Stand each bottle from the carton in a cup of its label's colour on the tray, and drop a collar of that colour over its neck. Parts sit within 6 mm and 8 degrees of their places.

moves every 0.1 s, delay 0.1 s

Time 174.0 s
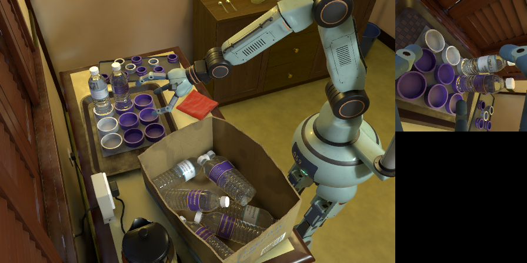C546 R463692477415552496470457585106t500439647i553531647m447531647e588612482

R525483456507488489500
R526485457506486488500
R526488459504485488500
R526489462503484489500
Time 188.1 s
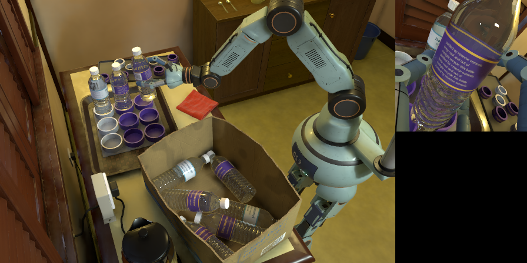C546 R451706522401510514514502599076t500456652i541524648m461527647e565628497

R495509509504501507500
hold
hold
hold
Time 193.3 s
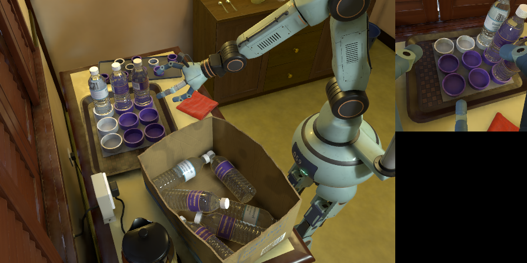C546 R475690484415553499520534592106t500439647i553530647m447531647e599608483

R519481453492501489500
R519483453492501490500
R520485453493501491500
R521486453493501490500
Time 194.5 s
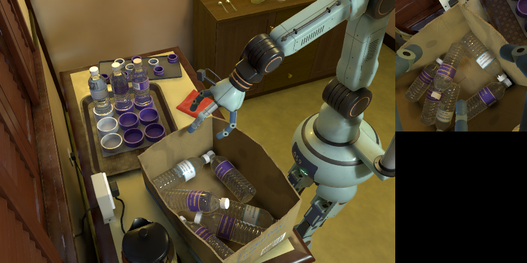C546 R504673426442580484544547576106t500439647i553530647m447531647e615605479

hold
hold
hold
hold
R496506499503495499500
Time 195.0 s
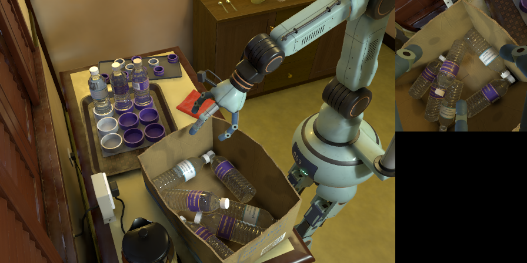C546 R504673426443581483545547576106t500439647i553530647m447531647e615605479

R492513498507489498500
R489517498509486497500
R489518498509485496500
R489520499509485496500
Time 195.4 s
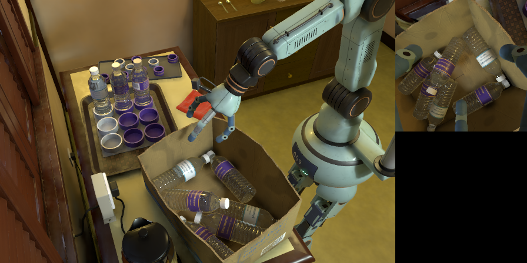C546 R502677425447583483535539585106t500439647i553530647m447531647e610606477

R489519499509485496500
R490519499509484496500
R489520500509484496500
R489520501509484497500
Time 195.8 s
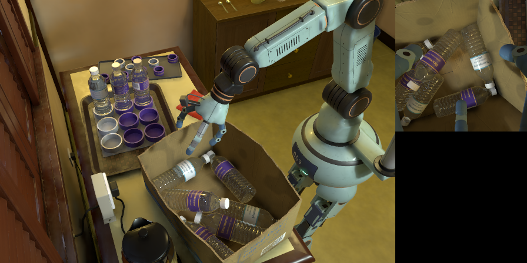C546 R497686425457589484516525596106t500439647i553530647m447531647e600608472

R489520501509484496500
R489519501508484496500
R488520501507483496500
R489520502507483496500
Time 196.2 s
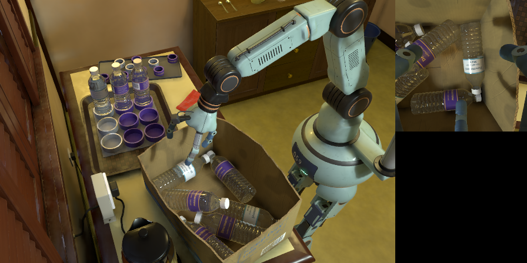C546 R493695425466593487493511599106t500439647i553530647m447531647e591612469

R489521502508484496500
R489521503508483496500
R489522503507483496500
R489523505506483496500
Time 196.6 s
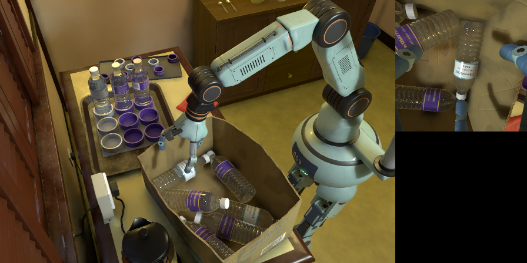C546 R488704426475596491468501595106t500439647i553530647m447531647e581618465

R489523506506484496500
R490524506505485496500
R492522505504488496500
R495514504503493498500
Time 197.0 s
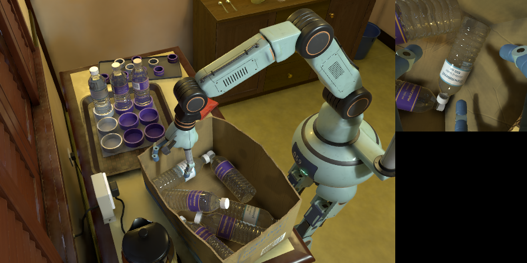C546 R483715429483598494446495584106t500439647i553530647m447531647e572625463

R498504502501498500500
Ri500503500
hold
Ri500504499
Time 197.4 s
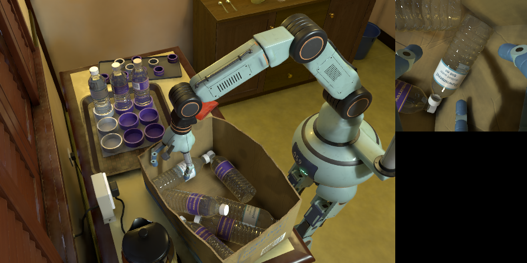C546 R482718430485599496440494580105t500439647i553528647m447531647e569627462

hold
R502504502i500505499
R508514506501500500500
R512523509
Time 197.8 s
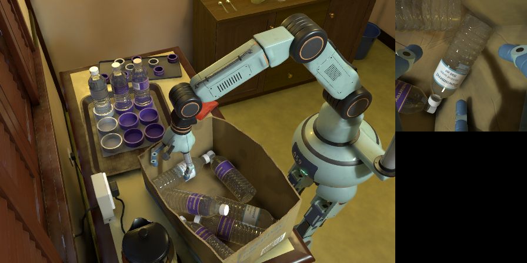C546 R483719430485599496440494580105t500439647i553529646m447531647e569627462

R509527507501501500500i501504500
R506526502i501503500
R507516494
R509507488
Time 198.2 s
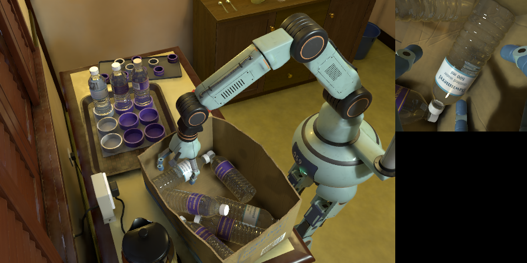C546 R487729432484599498440492580107t500439647i553532646m447531647e569627462

R512505485i500499500m500496501
R511504486i500497500m500491501
R505504493m500487502
R498506502m501485502
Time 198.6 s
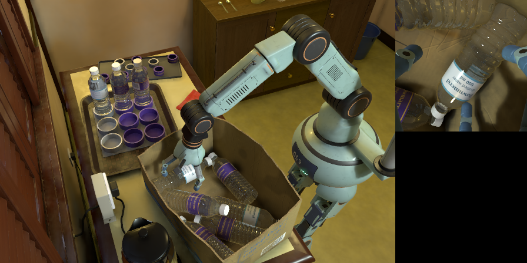C546 R490731428484599499440491579111t500439647i554533646m447541645e570627460

R491509510m501484502
R489510513m502485502
R493507508m503487501
hold
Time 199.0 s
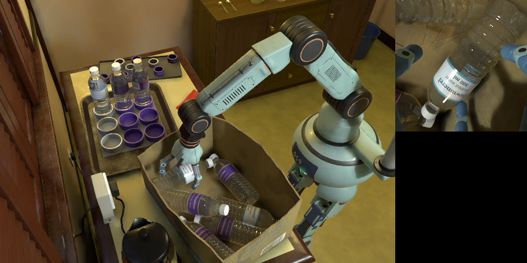C546 R488732431485599499440491579108t500439647i554531646m445531646e568628461

hold
R499506500m503495501
R498511502
R498515502m503497501
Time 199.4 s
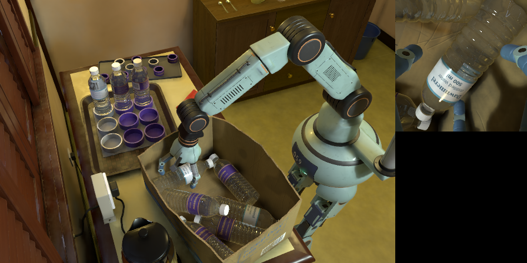C546 R487734432485599498440492580106t500439647i554531646m446528647e568629462

R498518501i498500501
R498522500i496500502m502499500
R498523500i494499502m502499500
R498520500i490497503m501500500
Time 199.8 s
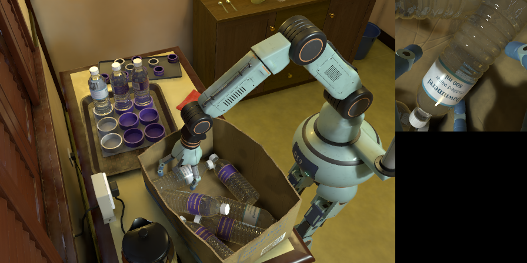C546 R487737432479598497440490579109t500439647i560533645m448527647e568628461

R498512501i487495503
Ri487495503m499502500
Ri487495502m498503500
Rt500511500i500502501m510496500
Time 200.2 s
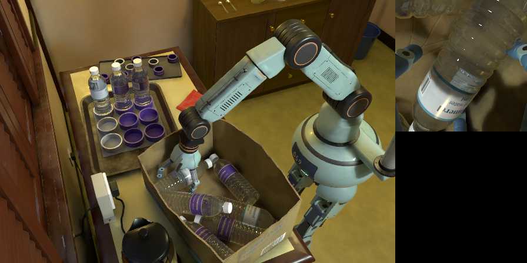C546 R486741432481598498440491579108t500439647i559533646m449527647e566631461

Rt500528500m512494499
Rt500517504
Rt500519502i484493501m512493498
Rt500518501i481491502m515490498
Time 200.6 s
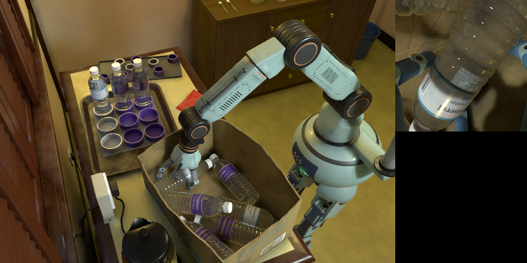C546 R487741433482598498440491579093t500458648i562534646m457526647e565631461

Rt500522498m517488497
Rt500525496m515486497
Ri487491501m514484497
Rt500522495m512481497
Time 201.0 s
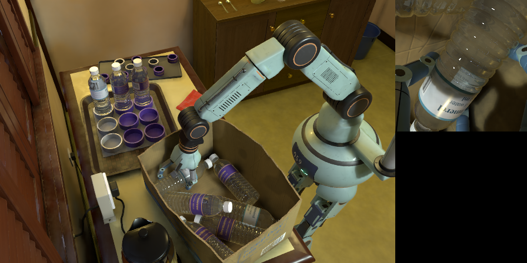C546 R487741432483599497440492579084t500462651i558534646m462526646e565631461

Ri488490501m510478497
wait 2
R499491501502503501500
R499479501504505502500
R501464499503504503500
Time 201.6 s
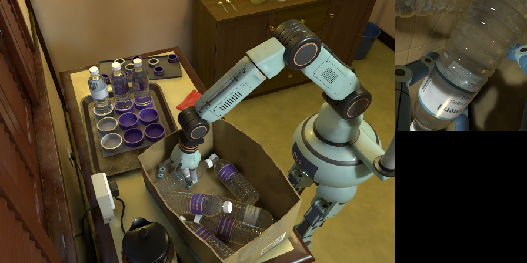C546 R487739432483598500441490580082t500461652i555532647m462524647e566631461

R505455498502502504500
R509448497502500505500
R513447495502497506500i491491500m500499499
R512446496503493506500i490491500m501498499
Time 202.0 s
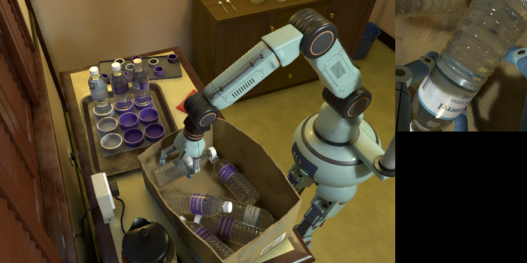C546 R489721431477597504442483580082t500460652i552534647m461523647e574623462

R508449500504491506500i489491500m501497498
R504469501503494504500t500520495i489488500m503491498
Ri489487500m505486498
Ri489488500m507482498
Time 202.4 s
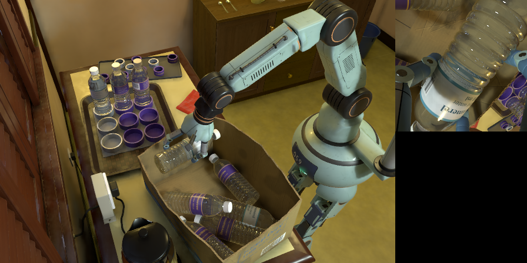C546 R492704431469595505437476573082t500464651i550537647m459527646e585616465

R499499500
R500496500
R500488500501495502500i490489500m505496501
R498478501503489504500i489490500m508495502
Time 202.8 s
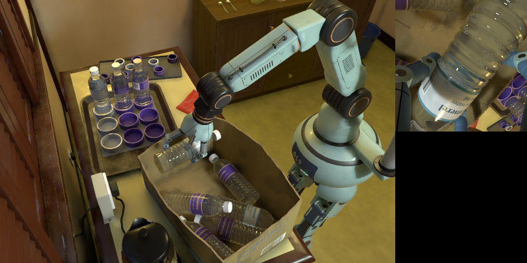C546 R492704431469595505436475573081t500463651i548537646m458524646e585616465

R495472503504485506500i488490500m511493502
R493472506505483507500i490492500m511489501
R490475510506483507500m512484499
R488478514506483507500i494493500m511480497
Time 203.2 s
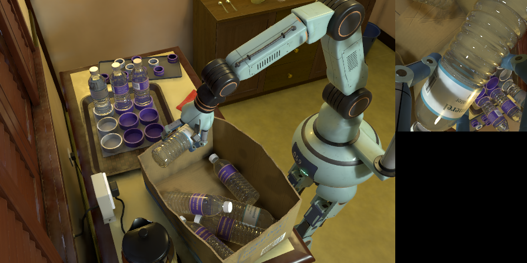C546 R489692433460591504424464554078t500464651i543537646m461527648e590613467

R485482518507483507500
R483485521507484507500
R481489523507484508500
R480492524507484508500i493493500m500498497
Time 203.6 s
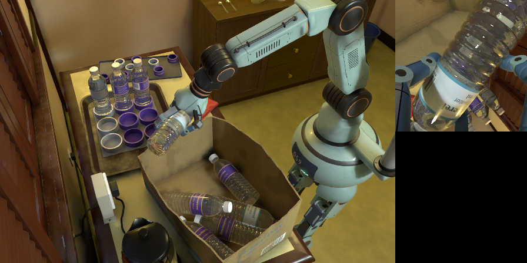C546 R482686439451587502418453532076t500463651i542537646m461524648e592611471

R479494526508484508500i491493499m498498496
R479496526509485508500i489492499m496498496
R478498526509485508500i489490499m500493497
R478499526509485508500t500517496m503490499
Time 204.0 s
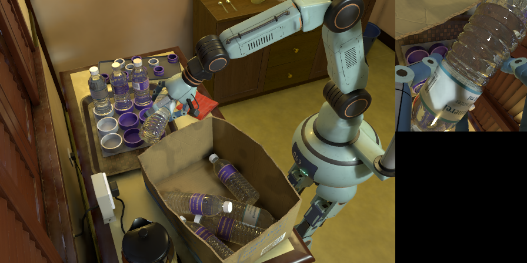C546 R472683451441581499420441506077t500465651i539540645m458526645e592611474

R478501527510486508500m506487501
R478502527510487509500
R479503525511487509500
R479503525512487509500i492491499m506498501
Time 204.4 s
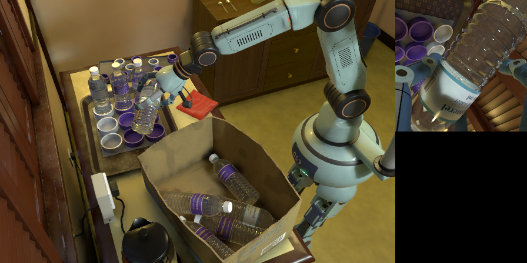C546 R461684464431572496431432477076t500464651i537539645m458523646e588613477

R479505524512488509500i490492499m508497501
R478505523513489509500m511496501
R479505521514490509500i492494499m510491500
R479505520515490509500m509486498
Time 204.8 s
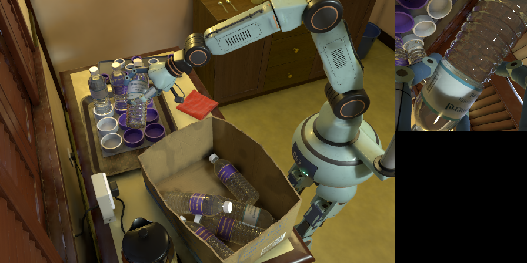C546 R451686474422563496446431452072t500464651i532537645m462527648e582615480

R479506519515492509500i495495499m507482497
R479505517516493509500
R479505515516494509500
R480505514517495508500
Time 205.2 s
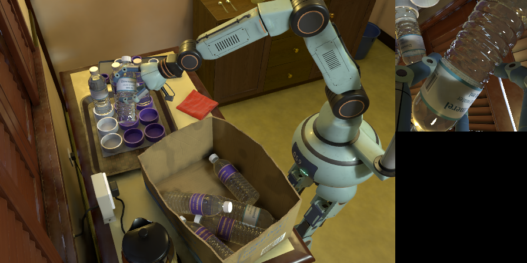C546 R442689481416554499460437433070t500463651i530537644m462525647e575619482

R480506513517496507500
R480505512518498507500
R480506510519499506500
R480506508519499506500
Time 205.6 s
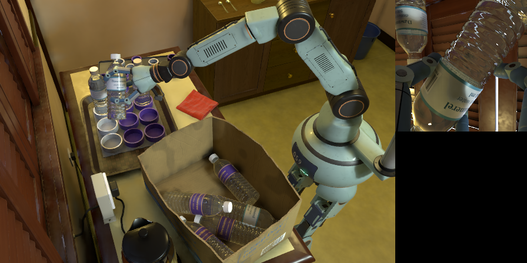C546 R431692488410542508472456415070t500463651i530537644m462524647e567625483

R481507507519500505500
R481507506519501505500
R481509505518501504500
R482512504518502503500
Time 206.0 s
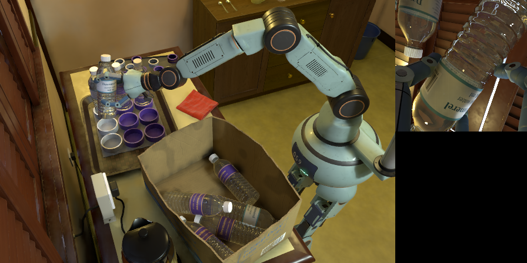C546 R423694491407532518474477406070t500464651i530537644m462524647e559633481

R484516503517503503500m499498499
R487519502515503502500m499496499
R491523502513504500500m498494498
R494524501510504500500t500516496i497492500m499488497
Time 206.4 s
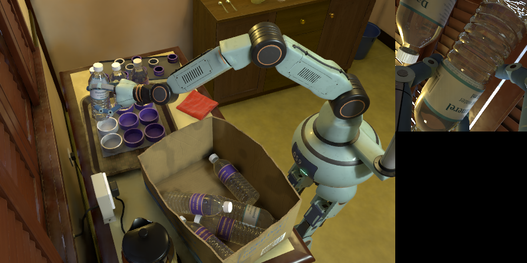C546 R415703493407522529470502405071t500466651i529539643m460527647e550643479

R498515500505502500500t500515496m500484497
R500504500i498491500m501481498
hold
hold
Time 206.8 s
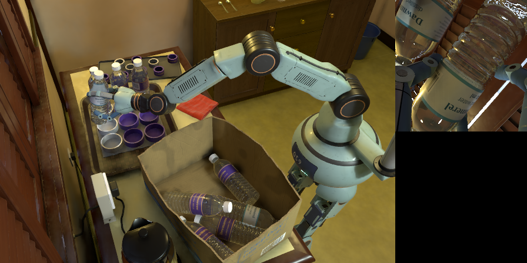C546 R414708493408521533468509406071t500465651i528539643m459523645e547649477

R501501501501498496500
R501503501501496492500
R502505502501495490500
R502509501501496490500
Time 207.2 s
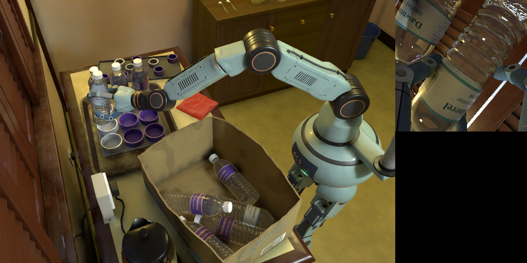C546 R415710494409527530472512405071t500464651i527538643m458522645e547648478

R502515501501497492500
R501520501501498495500
R501520501
R501516500
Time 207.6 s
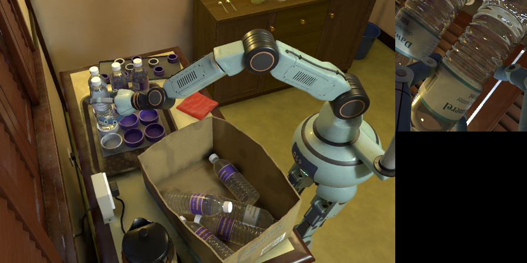C546 R415717494411536527477516404071t500464651i527538643m458522645e546649480

R501509500
hold
R501498500
hold
hold
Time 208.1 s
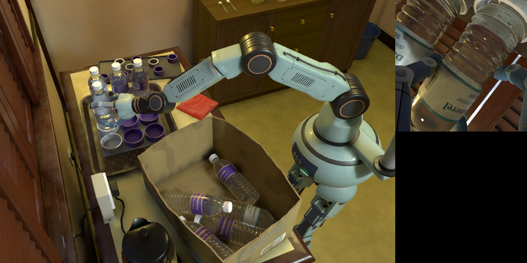C546 R415722494411536527477516404071t500464651i527538643m458522645e545652480

hold
R500500499t500509498i500496500m501500500
R500500498t500501500i499500500m500500501
R500499497t500498500i502501500m498501500
R500500497t500495499i503502500m496500500
R499500497t500488497i511502501m490504500
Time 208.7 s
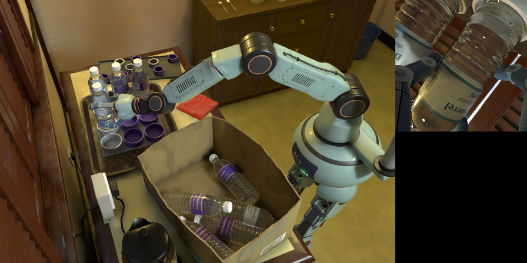C546 R415722493411536527477516404073t500463651i528540643m458525646e545652479

R499500496t500472493i525501503m481511500
Rt500471495i529504503m477514501
R500500497t500482497i522498502m485509500
R499500497t500496500i509495500m496503500
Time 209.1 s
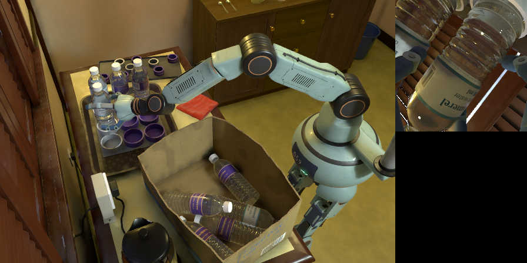C546 R415721492411536527477516404103t500444647i544541645m445531646e545652479

R499499497t500502501i500491500m505497500
R499499497i497493500m508496500
R500499497t500501500m507496500
R500499497t500501500
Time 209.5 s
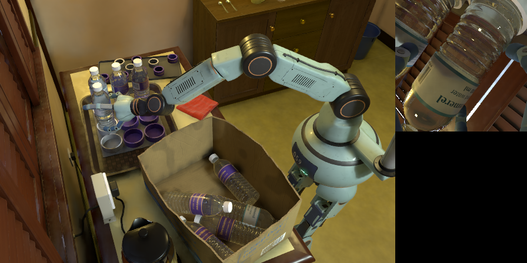C546 R414721491411536527477516404120t500434646i558535646m438535647e545652478

R499499497
hold
hold
hold
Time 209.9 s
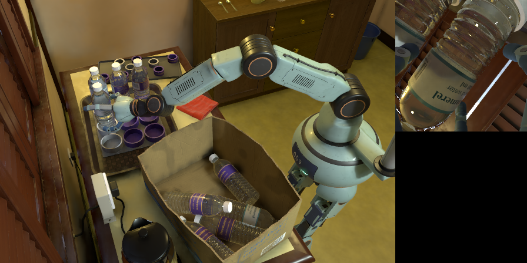C546 R414721490411536527477516404114t500435646i556533646m443532647e545652478

R513487497498497498500t500503500i497498500m504498500
R526474493496495496500
R534468489492493495500t500503500
R535470485488491492500i495497501m504498501
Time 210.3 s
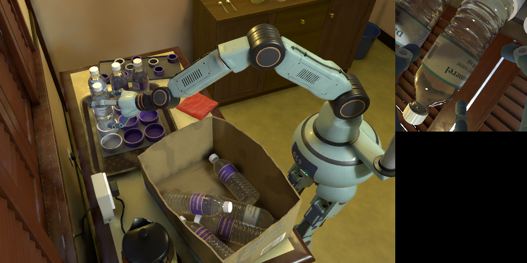C546 R419715488411539523481514403109t500437646i554532646m446531647e550644478

R533474483487491490500t500508501i488493501m511494501
R531476481486491489500t500501500i497498500m503498500
R526481482488493490500i503502499m497502499
R522485484491495491500
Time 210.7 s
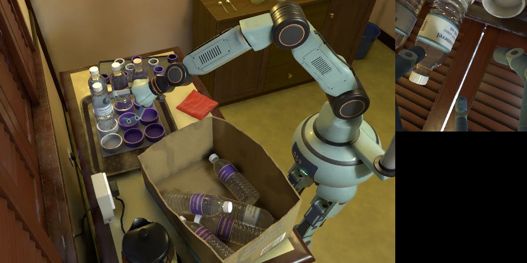C546 R435703479416554501496495400095t500441647i547527647m453527647e564628481

R520487484492496491500
R522484479491497488500i502501500m498501500
R529479471490497486500
R533477467490498484500
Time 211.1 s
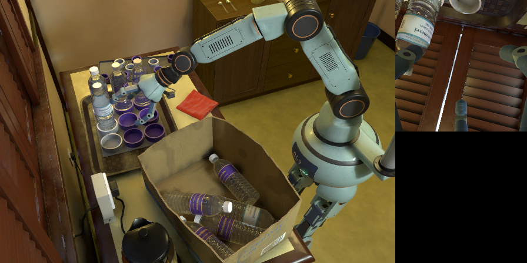C546 R445696470425566488500482402106t500439646i553531646m447531646e572622481

R534478463491498483500
R533482461492499483500
R534485459493500482500
R534489457493500482500
